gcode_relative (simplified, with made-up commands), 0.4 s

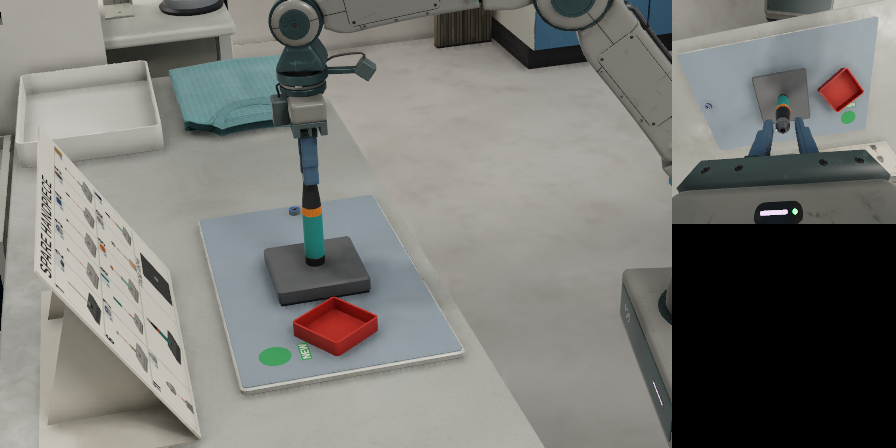R 633 -64 188, -1 1 -100, -17 99 1, 31. Base. Camera 529 1363 852, 4 -88 -47, -100 -2 -5

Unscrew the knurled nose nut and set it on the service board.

G91 G1 X-0.1 Y-0.5 Z-0.1 A-0.3 B0.0 C-50.6 S30.5
